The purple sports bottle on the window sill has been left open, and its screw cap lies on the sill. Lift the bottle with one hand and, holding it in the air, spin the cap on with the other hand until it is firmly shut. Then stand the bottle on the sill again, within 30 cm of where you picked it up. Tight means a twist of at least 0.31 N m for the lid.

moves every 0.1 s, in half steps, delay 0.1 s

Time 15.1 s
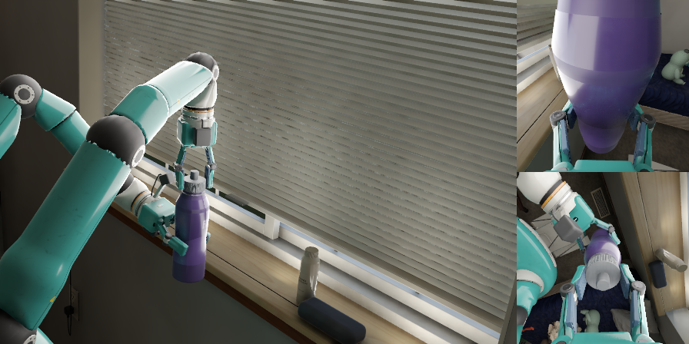C519 R476610551501600499596499529049e449573488 L478645550581531450447499415066e381577567

R500498500504606501500
R500498500502608500500
R500498502502608502500
R500498502504606501500
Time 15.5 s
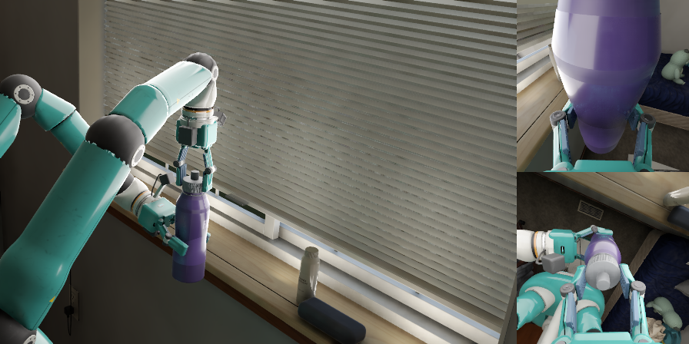C519 R476610551501600499588499453049e449573487 L478645550581531450447499415066e381577567

R500498500504606501500
R500498500504608501500
R500498502504608501500
R500498502504606501500
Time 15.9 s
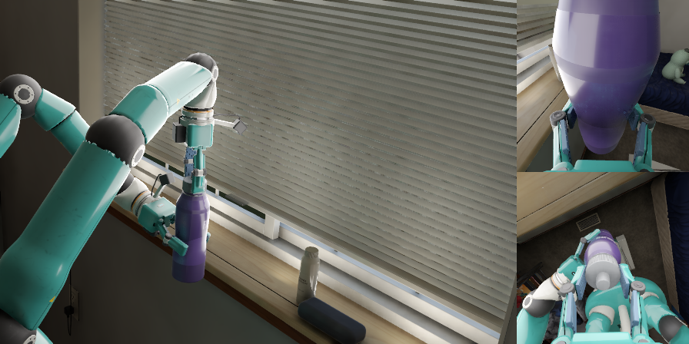C519 R476610551501600499519499402049e449573488 L478645550581531450447499415066e380577567

R500498502504606501500
R500498500504608501500
R500498500504606501500
R500498502504600499500
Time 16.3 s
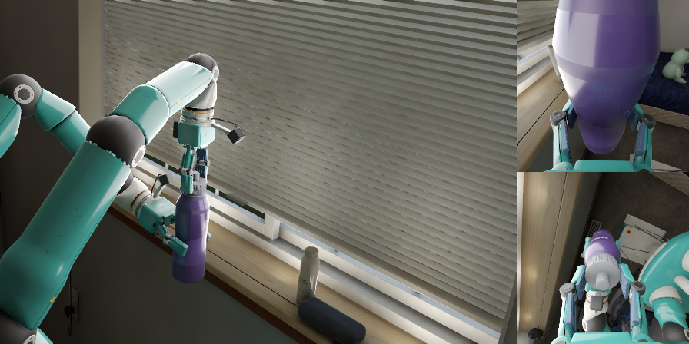C519 R476610551500600498444499417049e450573488 L478645550581531450447500415066e380577567

R500498502504590499500
R500498502504576499500
R502498500504560499500
R502498500504542499500
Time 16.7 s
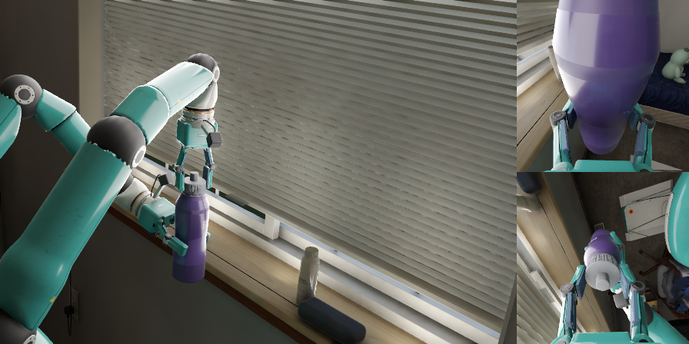C519 R476611551499600499409499459049e450573488 L478645549580530449446500416066e381577567

R502498500503526496500
R500498500503514496500
hold
hold
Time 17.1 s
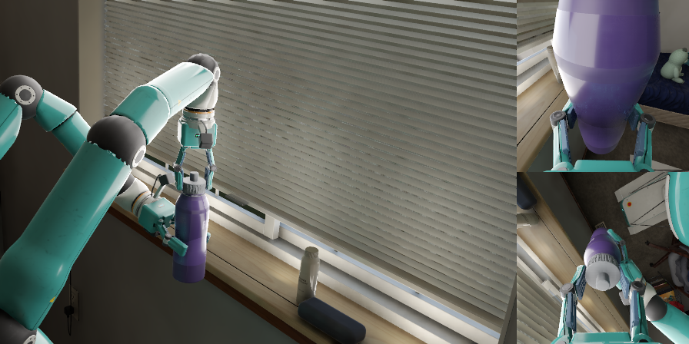C519 R476611551499600500405499468048e450573487 L478645549580530448446501416066e381577568

R502496500501504496518
hold
R500498500
hold
hold
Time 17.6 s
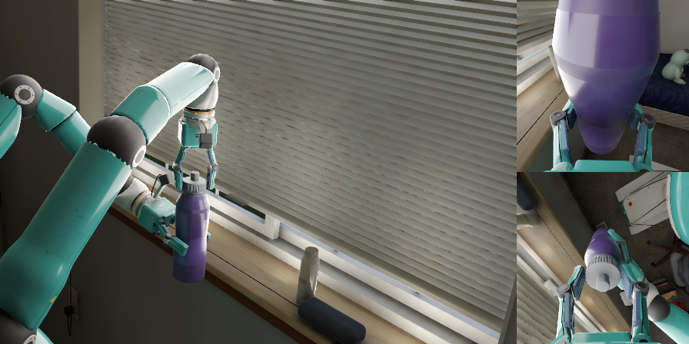C519 R477611551500600500405500470066e450573487 L478645550581531450447500415066e380577567

hold
R500494500502500500508
R500484500504500499500
R498472498509500494516
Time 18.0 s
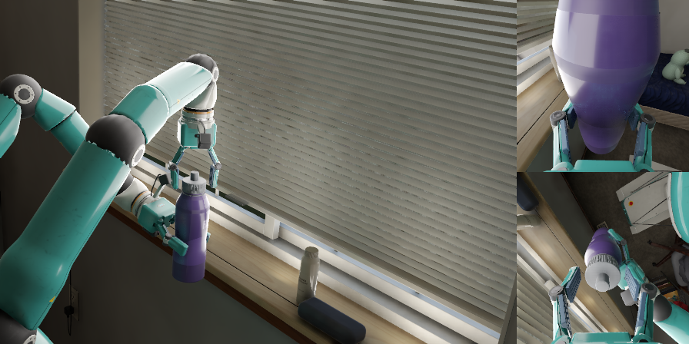C519 R477611551501600501405501470072e450572487 L478645550581531450447500415066e380577567

R500452492517500489500
R505434485523500486517 L498496502
R515436468528500483500 L501496515500496498500
R523450449528500483500 L505498534500492500500
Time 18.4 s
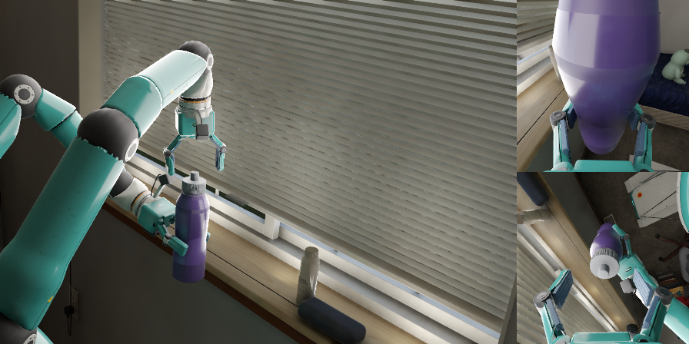C519 R477602550507599512405511471093e447568480 L478645550581531450447500415066e380577567

R526472434523500486500 L510500563500486500500
R529488426517500489500 L513500586500480500500
R529498426 L515504597500476500500
R527500428502500498500 L515508599500476500500
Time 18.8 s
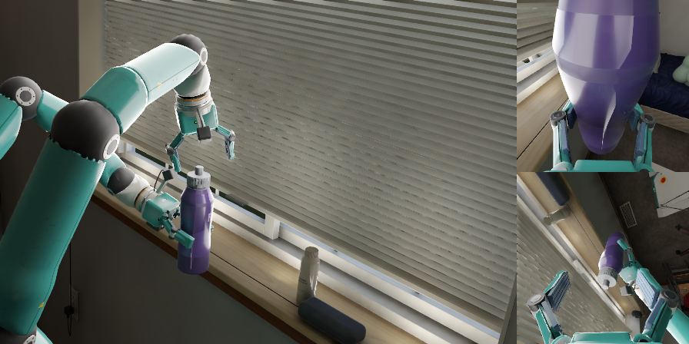C519 R483595537518594529407525473096e445560457 L480645562585530458456500410066e380579570

R520500443 L515510597500476500500
R512500462 L515510597502476500500
R504498482 L515512599502476500500
L513514597500476498500
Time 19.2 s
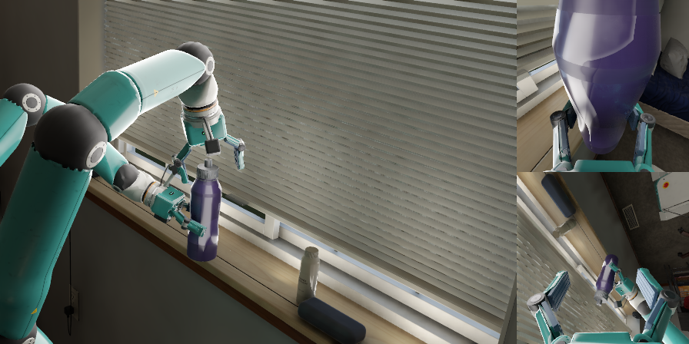C519 R487596525518594530407526474096e444559447 L484648583591531473472500404066e380584576

L513518588500478498500
L511522578500484500500
L508524559500490500500
L506528540
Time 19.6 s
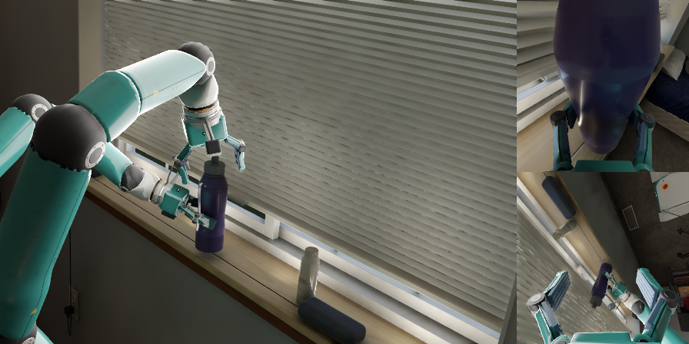C519 R488596525518594530407526474096e444559446 L486652602594530486486500401066e382591581

L502522519
L501514506
R498498498 L500504500
L498500498
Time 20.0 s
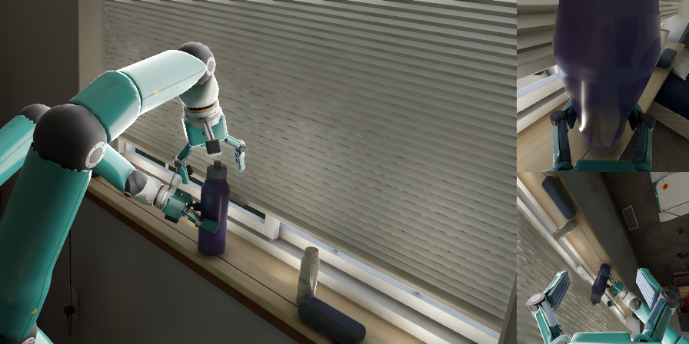C519 R488596525518594529407526474096e444559446 L487658608595530488488500401066e384596583

hold
hold
L498498500500500500530
hold
hold
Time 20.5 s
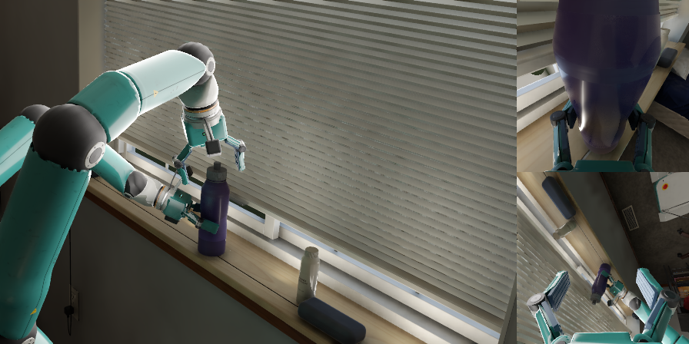C519 R488596525518594529407526474096e444559446 L487658608595530488488500401066e384597584

hold
hold
hold
hold
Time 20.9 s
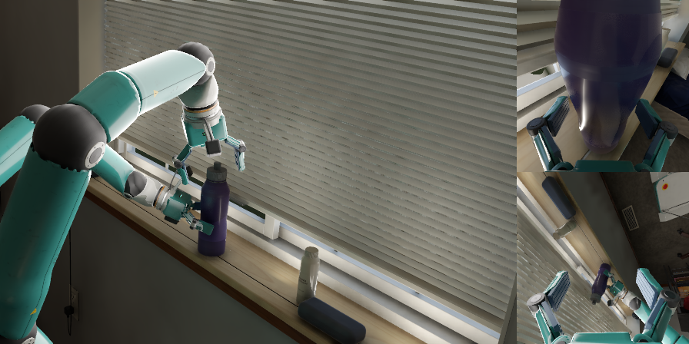C519 R488596525518594529407526474096e444559446 L487658608595530488488500401096e384597584

L488496500
L471496502
L446496505
L427492506
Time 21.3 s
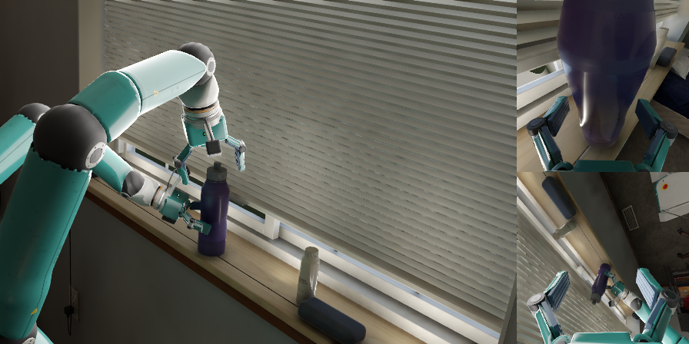C519 R488596525518594529407526474096e444559446 L483658608595530488488500401096e380594584

L416490503
L412486500
L413482495
L420478492
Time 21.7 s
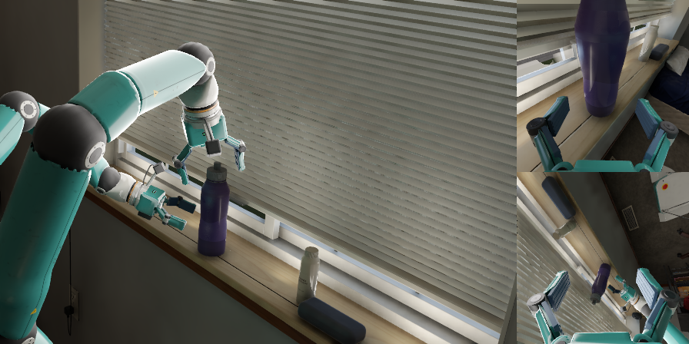C519 R488596525518594529407526474096e444559446 L465656609595530489488500401096e367587584

L441480490
L463486492
L483492494
hold
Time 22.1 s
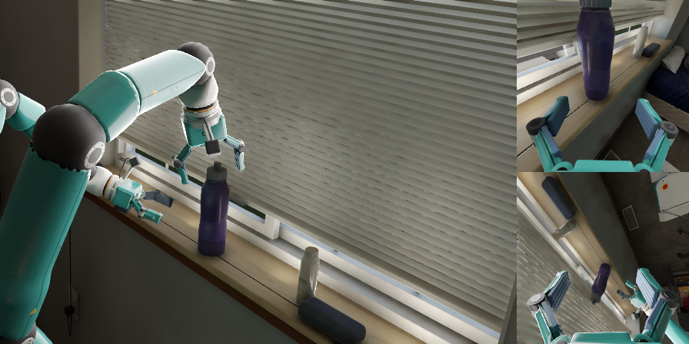C519 R488596525518594529407526474096e444559446 L454653607595530489488500401096e361583582

hold
L500498500
hold
hold
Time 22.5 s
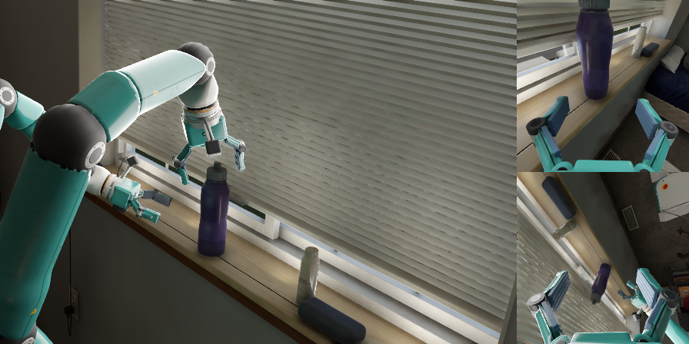C519 R488596525518594530407526474096e444559446 L454653607595530488488500401096e361583582

L500498500
hold
hold
hold
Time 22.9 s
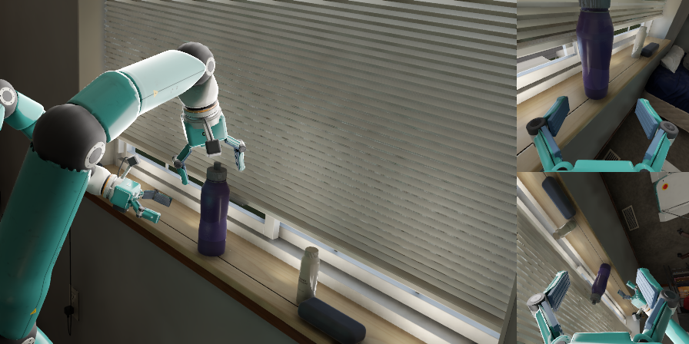C519 R488596525518594530407526474096e444559446 L454653607595530488488500401096e361583582

done
